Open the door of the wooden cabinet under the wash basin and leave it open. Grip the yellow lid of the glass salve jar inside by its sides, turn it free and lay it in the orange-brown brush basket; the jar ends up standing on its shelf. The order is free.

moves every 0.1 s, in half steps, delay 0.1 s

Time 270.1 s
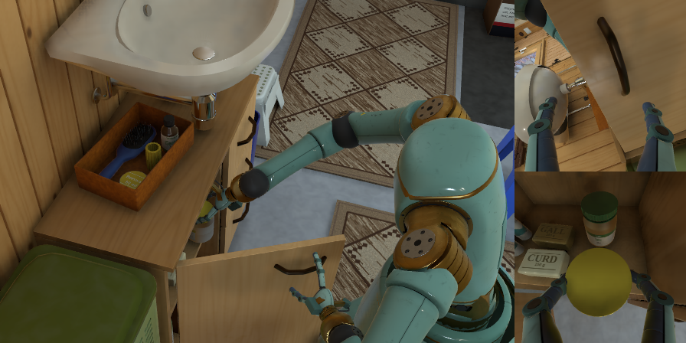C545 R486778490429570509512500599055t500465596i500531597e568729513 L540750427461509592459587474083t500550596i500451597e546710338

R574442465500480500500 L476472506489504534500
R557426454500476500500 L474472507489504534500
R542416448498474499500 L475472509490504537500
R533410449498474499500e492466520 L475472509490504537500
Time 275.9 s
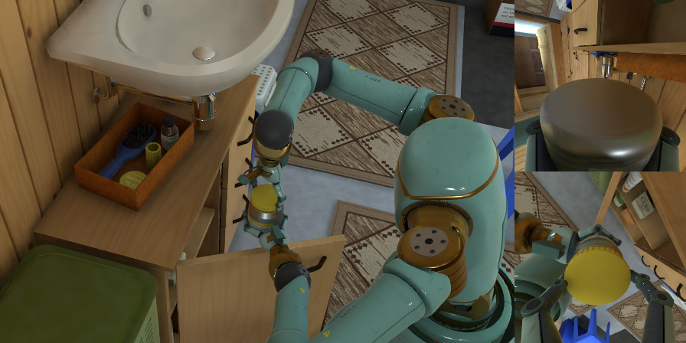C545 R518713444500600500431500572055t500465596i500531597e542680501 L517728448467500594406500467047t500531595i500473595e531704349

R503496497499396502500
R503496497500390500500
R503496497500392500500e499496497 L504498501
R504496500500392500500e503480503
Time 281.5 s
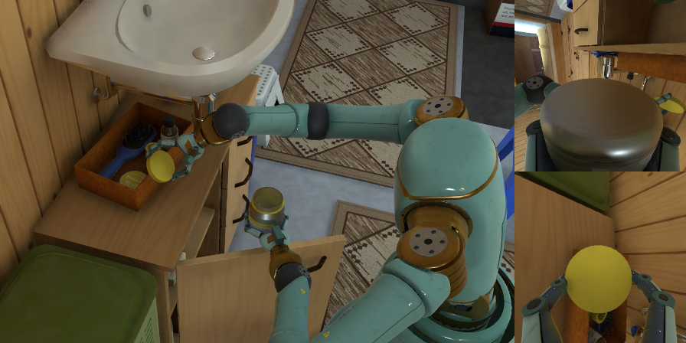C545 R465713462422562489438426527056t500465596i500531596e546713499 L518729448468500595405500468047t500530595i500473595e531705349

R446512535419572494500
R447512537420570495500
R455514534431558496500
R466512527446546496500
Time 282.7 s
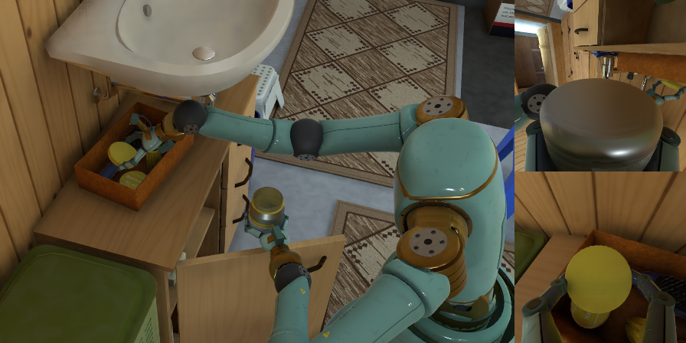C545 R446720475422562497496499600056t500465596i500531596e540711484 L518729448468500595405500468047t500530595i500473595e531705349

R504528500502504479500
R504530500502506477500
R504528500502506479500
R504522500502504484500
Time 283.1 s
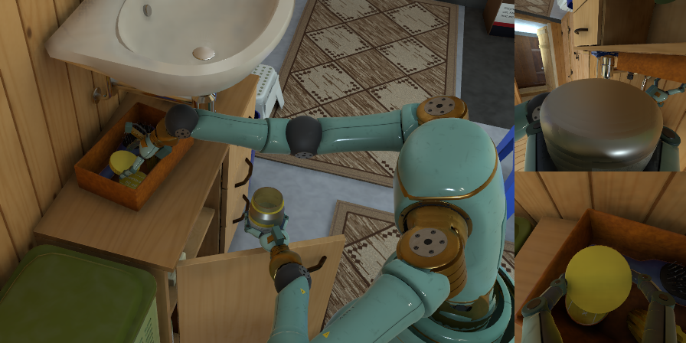C545 R446727475432573501499498600056t500465596i500531596e538706480 L518729448468500595405500468047t500530595i500473595e531705349

R506516500503502488500
R507512498
R506508500
R506504500
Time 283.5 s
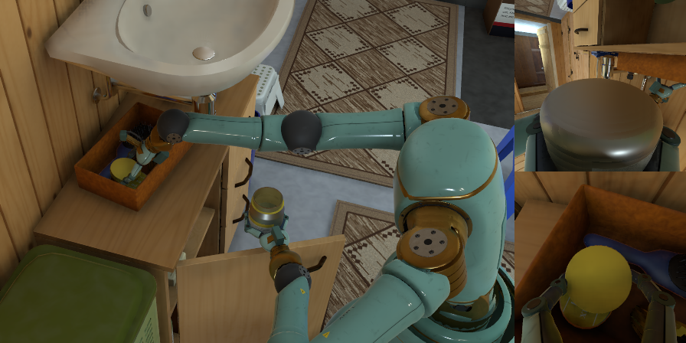C545 R446731475439579504501496600056t500465596i500531596e536699476 L518729448468500595405500468047t500530595i500473595e531705349

R508500501
R508500501
hold
hold
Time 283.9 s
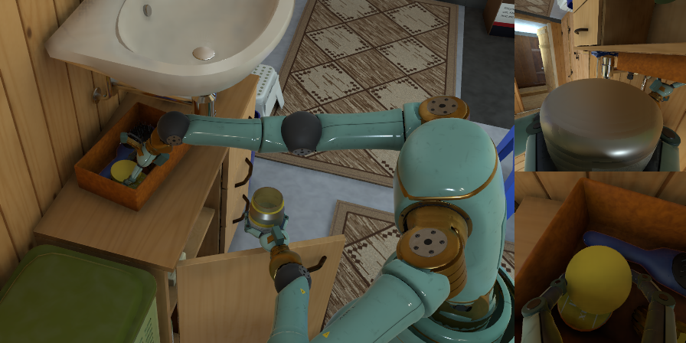C545 R446733475439579504501496600056t500465596i500531596e536699476 L518729448468500595405500468047t500530595i500473595e531705349

Rt500517499i500475495
R506496500t500506501i500491500
R506492500t500499500i500501500
R506486500t500497500i500503500
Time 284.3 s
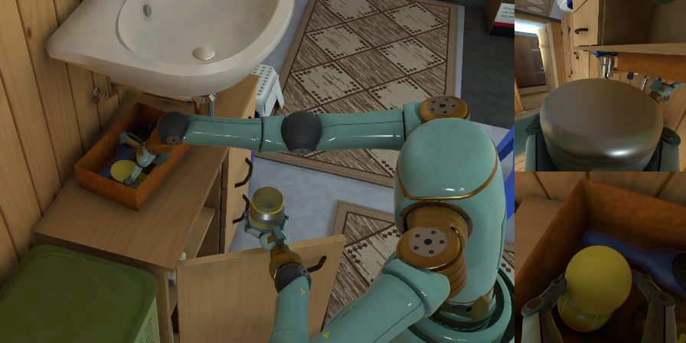C545 R446732475439579504501496600058t500464597i500532596e536699476 L518729448468500595405500468047t500530595i500473595e531705349

R508474501498500506500t500495500i500505500
R513460499497498512500t500487499i500516500
R527454491499496519500t500489499
R543452478500494522500t500493500i500510500e528568537
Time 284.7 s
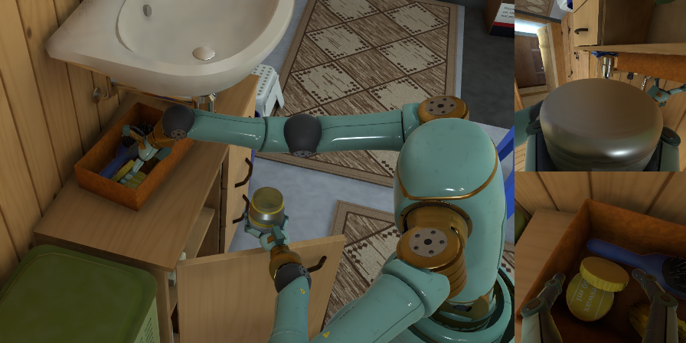C545 R447726474434575502500497600077t500455596i500542597e537703479 L518729448468500595405500468047t500530595i500473595e531705349

R565460461499490513500t500499501e529562531
R582470450499484504500e529554520
R589474449498480499500t500501500e529546514
R591474454496478499500t500501500e527538513
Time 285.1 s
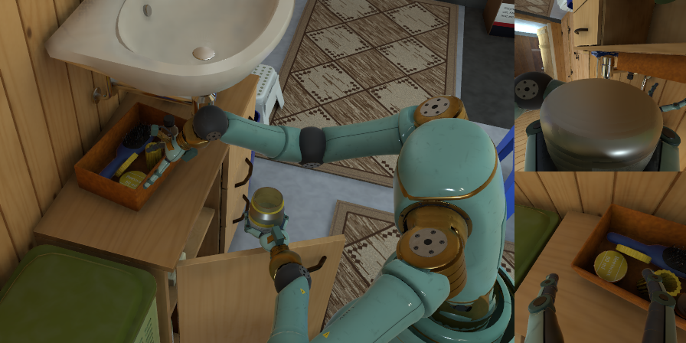C545 R464718464429570494489497599083t500451597i500548597e545720486 L518728448468500595405500468047t500530595i500473595e531704349

R594472462496472499500e524534516
R596470469496468499500e523528518
R596470473496466500500e523524518
R598470476496464500500e521520517
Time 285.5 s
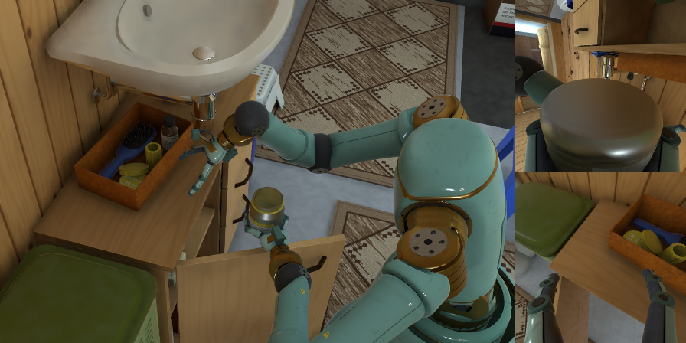C545 R482713457432570479470500595083t500452597i500548597e550726489 L518728448468500595405500468047t500530595i500473595e531705349

R597472478496462500500e519516518
R597476478496462500500e518504535
R598484474498466499500e517490554
R595490471502468501500e516482558
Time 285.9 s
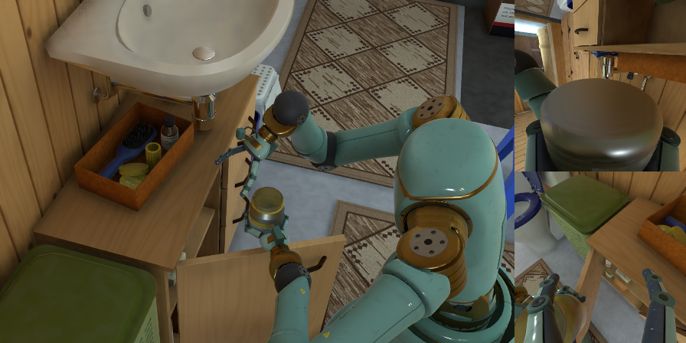C545 R507707450442569457442502582083t500452597i500548597e555728498 L518729448468500595405500468047t500530595i500473595e531705349

R577498474502476501500e513484544
R557502481502484501500e510488530
R537500487500490500500e505494515
R523500490501494498500e503498503
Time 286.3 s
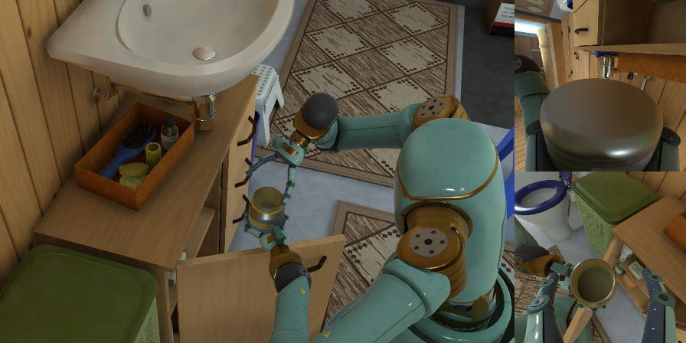C545 R520707446448569450432501573083t500452597i500548597e557725505 L518729448468500595405500468047t500530595i500473595e531705349

R513500494e502500501
Re502502501
hold
hold
R496532499499500502500t500504500i500495500
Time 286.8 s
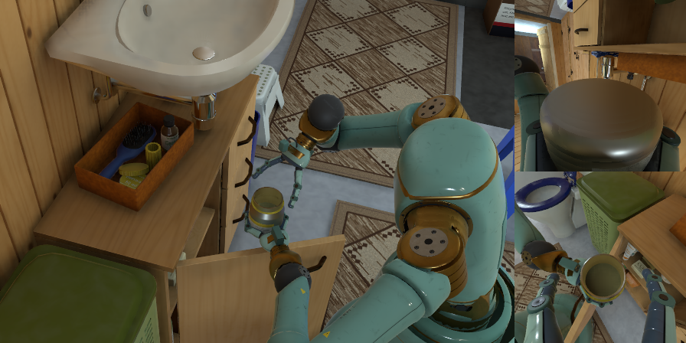C545 R521708445449570450431501572083t500452597i500548597e557725505 L518729448468500595405500468047t500530595i500473595e531705349

R493562497t500505500
R494558500
R496538499t500504500i500496500
R498520499t500503500i500496500
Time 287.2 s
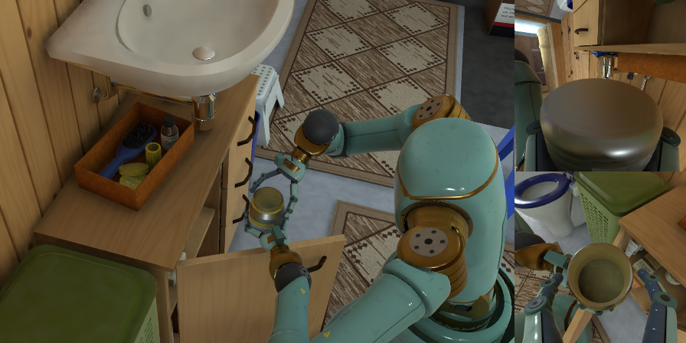C545 R520717445448569450431501572076t500456597i500543597e564731506 L518729448468500595405500468047t500530595i500473595e531705349

R500510500t500503500i500496500
Rt500503500i500496500
Ri500496500
Rt500503500i500496500
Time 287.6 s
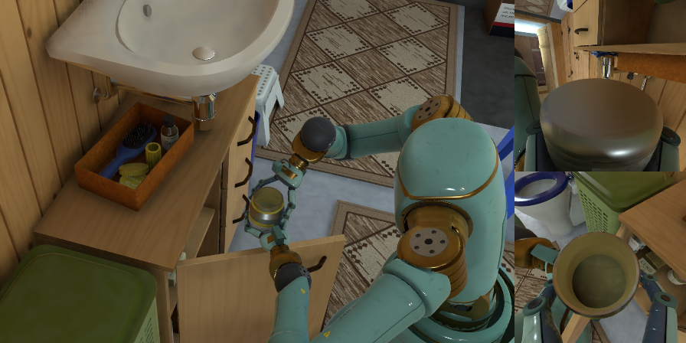C545 R519721444448569450431501572068t500460597i500538597e566733506 L518729448468500595405500468047t500530595i500473595e531705349

Rt500499500i500496500
Rt500498500i500496500
Ri500495500 Li500549467
Rt500506500i500493500
R503500499t500517500i500479498
